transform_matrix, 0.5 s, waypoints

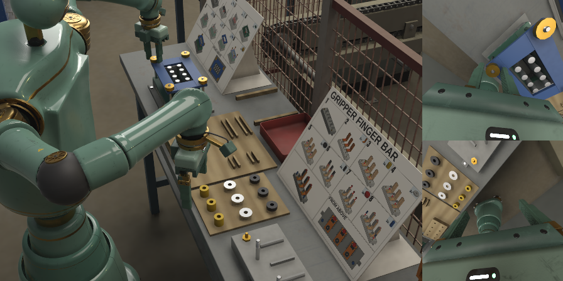R 472 -246 220, 0 -1 -100, -17 -99 1, 110. L 243 504 122, 1 -1 -100, 86 -51 1, 37. Base. Camera 607 -1144 1041, -8 79 -61, 100 9 -2
right matrix: 0.985 -0.172 -0.005 0.472 -0.172 -0.985 -0.005 -0.246 -0.004 0.006 -1.000 0.220; gripper: 0.110
left matrix: 0.509 0.860 0.010 0.243 0.860 -0.509 -0.007 0.504 -0.001 0.012 -1.000 0.122; gripper: 0.037
base: 0.000 0.000 0.000

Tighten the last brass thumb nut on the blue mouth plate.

right matrix: 0.985 -0.172 -0.005 0.471 -0.173 -0.985 -0.005 -0.245 -0.004 0.006 -1.000 0.220
left matrix: 0.233 0.972 0.010 0.243 0.972 -0.233 -0.007 0.504 -0.004 0.012 -1.000 0.121
